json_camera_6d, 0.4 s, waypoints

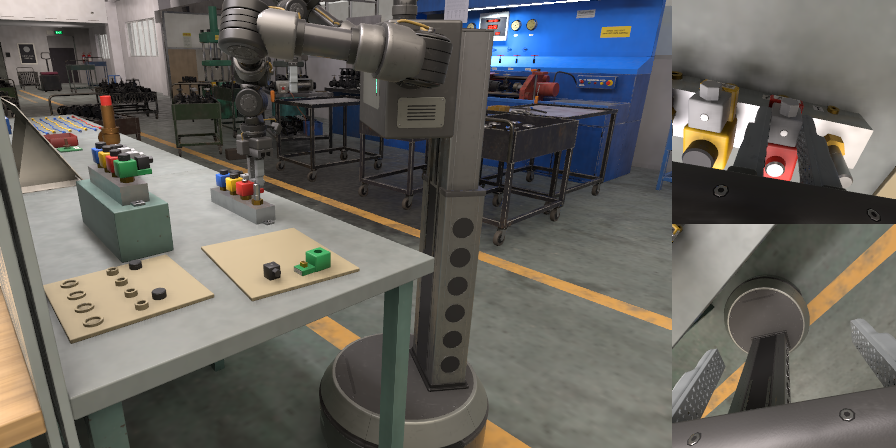R -129 -413 1440, 0 94 33, -13 -33 94, 110. L -215 -117 1287, 0 94 33, 63 26 -73, 23. Base. Camera 1253, 0 -94 -33
{"right": {"position": [-0.129, -0.413, 1.440], "rotation": [-0.992, 0.040, -0.120, -0.126, -0.328, 0.936], "gripper": 0.110}, "left": {"position": [-0.215, -0.117, 1.287], "rotation": [0.774, -0.209, 0.598, 0.634, 0.258, -0.729], "gripper": 0.023}, "base": [0.000, 0.000, 0.000]}

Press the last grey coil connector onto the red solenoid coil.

{"right": {"position": [-0.130, -0.413, 1.440], "rotation": [-0.992, 0.040, -0.120, -0.126, -0.328, 0.936], "gripper": 0.110}, "left": {"position": [-0.215, -0.117, 1.286], "rotation": [0.774, -0.208, 0.598, 0.634, 0.258, -0.729], "gripper": 0.034}, "base": [0.000, 0.000, 0.000]}
